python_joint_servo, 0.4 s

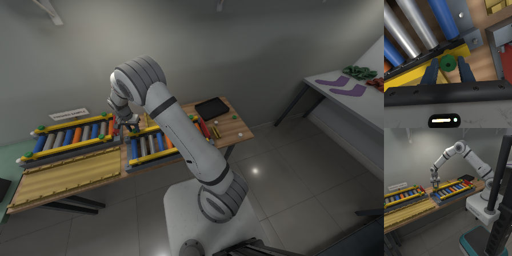R joints -34 43 91 0 46 -127, 549 335 103, 0 0 -100, 32 95 0, 37. Torso joints 522. Base. Camera -5 129 740, 59 -17 -79, -28 -96 0
arm.servo_j([-0.599, 0.744, 1.589, 0.004, 0.807, -2.215])
arm.gripper.move(0.037)
torso.move(0.522)
base.move(0.000, 0.000, 0.000)

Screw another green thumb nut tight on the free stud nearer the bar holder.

arm.servo_j([-0.600, 0.743, 1.590, 0.004, 0.810, -2.575])
arm.gripper.move(0.022)
base.move(0.000, 0.000, 0.001)
